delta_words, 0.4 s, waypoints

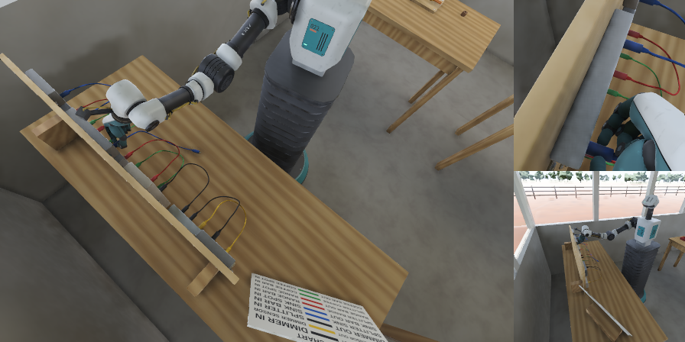R -370 748 377, -2 87 -50, -69 34 63, 5, tips 16 33 107, 18 60 108, 7 46 62, -10 43 56, -22 41 51. Base. Camera 1009, 10 92 38, 99 -11 0

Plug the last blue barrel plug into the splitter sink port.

R left 1 down 1 near 1 tipaway 0 open 9t501494500i499507499m500499508r500497506l500498505 B500500500
